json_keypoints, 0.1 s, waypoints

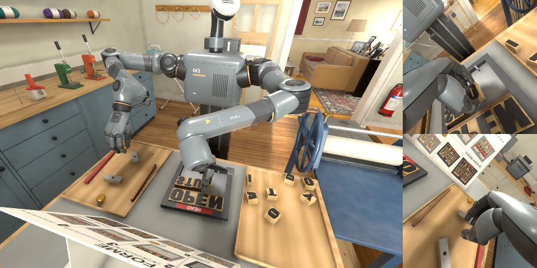R 505 -232 112, -1 -1 -100, 100 9 -1, 18, tips 17 29 124, 25 64 124, 6 64 124, -13 40 67. L 513 101 59, 0 0 -100, 100 8 0, 37, tips 17 -20 123, 26 -74 124, 6 -74 124, -13 -42 57. Base. Camera 945 201 538, -80 -23 -55, -29 96 2
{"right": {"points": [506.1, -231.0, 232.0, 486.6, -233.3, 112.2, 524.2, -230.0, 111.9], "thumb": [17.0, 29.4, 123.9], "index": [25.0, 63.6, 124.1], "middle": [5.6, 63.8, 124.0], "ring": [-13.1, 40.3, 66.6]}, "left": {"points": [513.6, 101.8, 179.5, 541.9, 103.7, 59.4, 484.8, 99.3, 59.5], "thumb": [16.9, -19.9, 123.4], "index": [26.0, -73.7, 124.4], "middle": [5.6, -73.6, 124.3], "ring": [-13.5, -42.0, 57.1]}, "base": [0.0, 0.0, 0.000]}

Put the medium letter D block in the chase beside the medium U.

{"right": {"points": [506.6, -231.2, 231.9, 485.6, -233.6, 112.2, 523.9, -230.2, 111.6], "thumb": [17.0, 29.8, 124.3], "index": [24.9, 63.8, 124.1], "middle": [5.6, 64.0, 124.1], "ring": [-13.1, 39.6, 66.6]}, "left": {"points": [500.9, 99.8, 168.0, 531.6, 102.9, 50.1, 489.2, 100.0, 46.7], "thumb": [17.7, -31.9, 121.3], "index": [25.0, -67.2, 123.5], "middle": [5.6, -66.9, 122.6], "ring": [-13.3, -41.6, 57.3]}, "base": [0.3, 0.0, 0.000]}
